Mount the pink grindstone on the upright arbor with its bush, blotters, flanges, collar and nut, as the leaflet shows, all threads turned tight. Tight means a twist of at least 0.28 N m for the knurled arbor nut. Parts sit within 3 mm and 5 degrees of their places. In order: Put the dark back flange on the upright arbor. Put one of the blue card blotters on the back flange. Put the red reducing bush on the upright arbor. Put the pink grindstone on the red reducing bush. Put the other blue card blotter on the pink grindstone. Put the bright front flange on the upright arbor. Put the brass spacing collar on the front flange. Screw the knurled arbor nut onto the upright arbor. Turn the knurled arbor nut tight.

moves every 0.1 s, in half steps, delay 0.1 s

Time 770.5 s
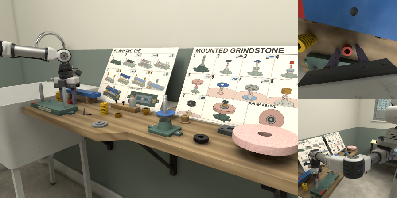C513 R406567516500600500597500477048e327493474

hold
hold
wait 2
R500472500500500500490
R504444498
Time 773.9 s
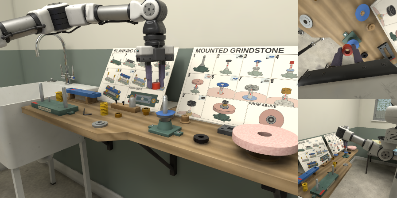C513 R511533427499600499594501535029e427471461

R515514489499498498500
hold
hold
R500500500
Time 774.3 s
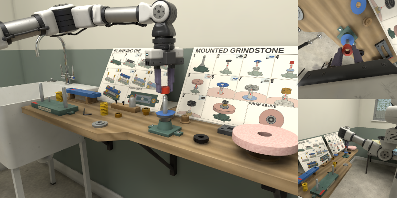C513 R516535423500600500593500537029e432473458

hold
R502506499
R501516497
R501526497
R502534499
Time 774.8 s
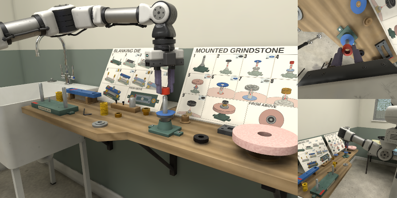C513 R516536423500600499593500537029e432474458

R500546500
R502560499
R500558500
R500544500
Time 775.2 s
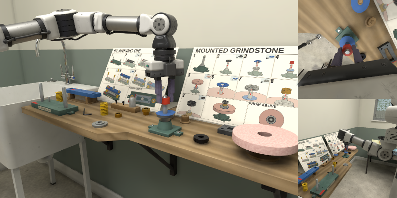C513 R516545423500600500593500537029e433478459

R500526500
hold
hold
hold
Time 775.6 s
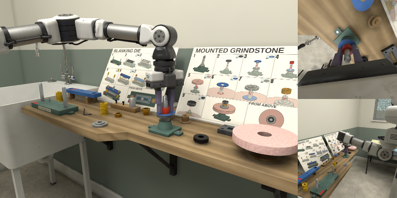C513 R516552423500600499593500537029e433481459

R500500500502500499516
hold
R500500500500500500500
hold
hold
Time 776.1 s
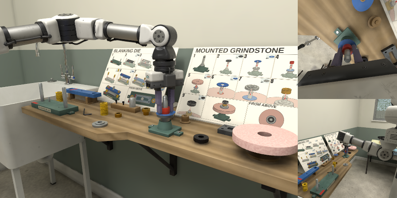C513 R516552423500600500593500537029e433481459

hold
R500490500
R500470500
R500446500
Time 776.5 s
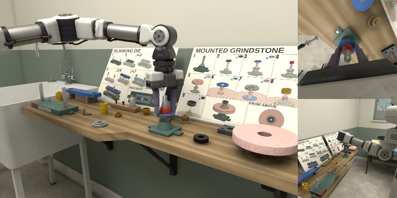C513 R516552423500600500593500537045e433481459

R499428498
R499426498
R500440500
R500464500
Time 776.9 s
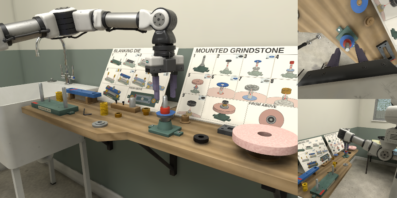C513 R516539423500600500593500537045e432475458

R500486500
hold
hold
hold
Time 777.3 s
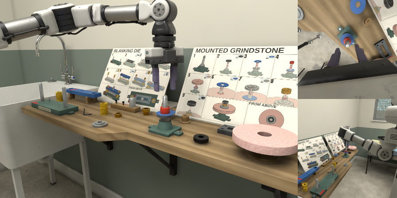C513 R516534423500600500593500537045e432473458

R500500500 B499498500
B497493500
B494486500
B491478500
B489471500
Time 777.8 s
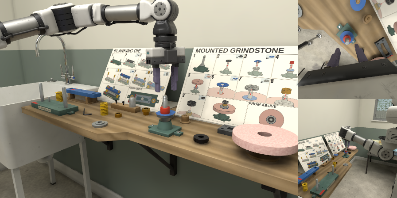C513 R517534421500600500593500537045e432473455

B486465500
B484461499
B483459499
B483458499
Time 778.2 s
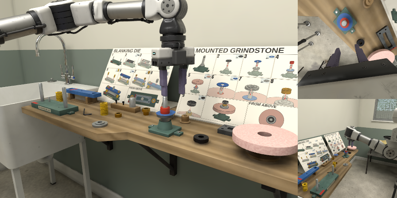C513 R521534407500600500593500537045e436473441

B483458500
B484459500
B485463500
B487468500
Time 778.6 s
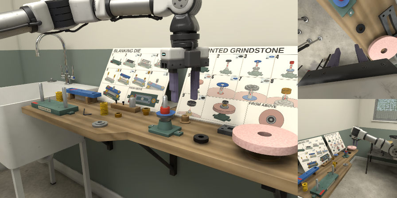C513 R526534389500600500593500537045e442473424

B489474500
B492480500
B495488500
hold
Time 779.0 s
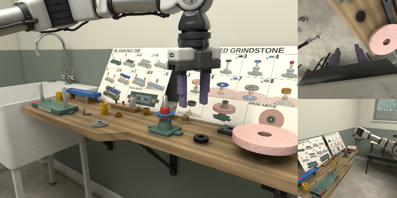C513 R529534376500600500593500537045e445473412

hold
hold
hold
hold
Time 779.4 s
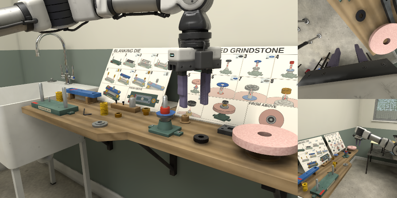C513 R529534376500600500593500537045e445473411

R489498523503498496500
R474494549507498490500
R458490577510496484500
R449490590513496481500
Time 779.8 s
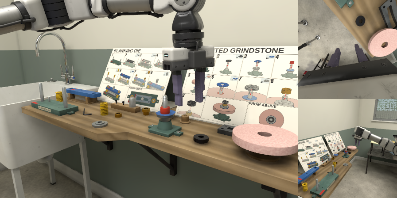C513 R526533382504600503593495538045e441471414

R450494596514496478500
R458496586515496475495e408492549
R482504550516494473500e438502533
R508514512519492469500e474504514
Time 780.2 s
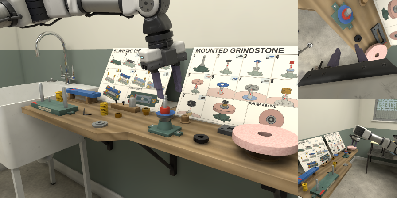C513 R518532398518598511590479539045e423468425

R530522479521492468500e508518503
R539524466521494468500e525526497
R543522460520494467500e535522490
R542522458522492466500e541512483
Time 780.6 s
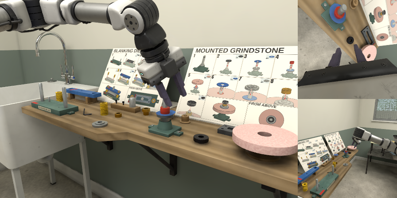C513 R522535397537589525581455539040e422471427

R541522459522492466500
R541522459521494468500
R541520459520494467500
R542520456520492467500
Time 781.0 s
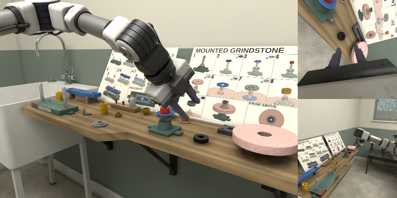C513 R531540388557572541564431533040e431474422

R542520456522492466500e570520452
R541518459522494466500e569522448
R538518458522494466500
R538520458520492467500
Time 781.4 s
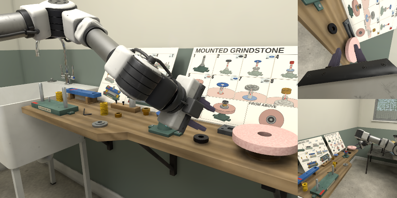C513 R539544380568552552546415525040e444478414

R539520455520492467500e566538434
R536520454521494468500e568522418
R536518454521494468500e567508403
R535518457520492467500e565514393
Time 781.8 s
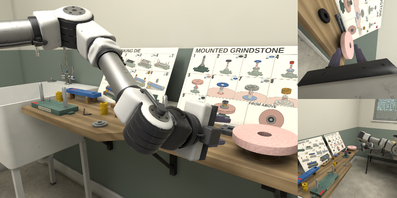C513 R547548370575525561522403513040e458485401

R539522464519494469500e553534405
R537530476515494475500e537550428
R536534497510496484500e521548455
R528532509e513536472
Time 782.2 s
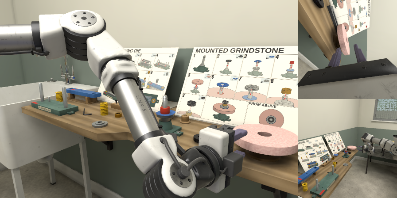C513 R555553364575502566502400501040e468491382

R517520512e504512489
Re500502500
R500502500
hold
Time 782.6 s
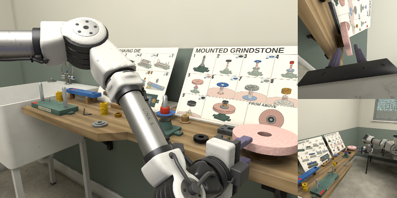C513 R558557366575500567500400500040e470496378

hold
hold
hold
R501500502
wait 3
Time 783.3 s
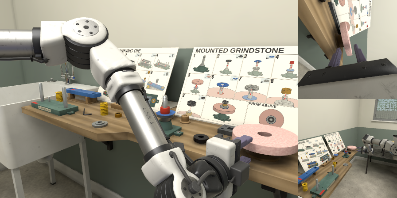C513 R558557366575500567501400500040e470496379

R517500512
R533500524
R543500535e501504497
R542500538
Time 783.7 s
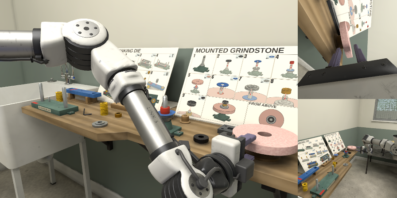C513 R562557369575500567500400500040e470496379

R535498532
R526498523
R514502511
hold
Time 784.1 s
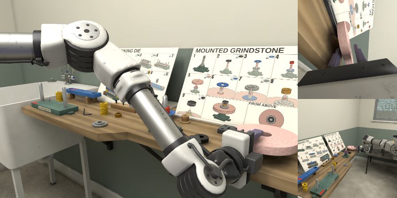C513 R569557375574500567501400500040e470497379

hold
R500500500499500498472
hold
R500500500500500500500
hold
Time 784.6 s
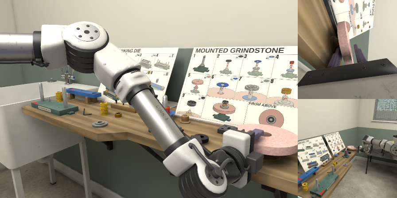C513 R569557375575500567500400500040e470498379

hold
hold
hold
hold
hold
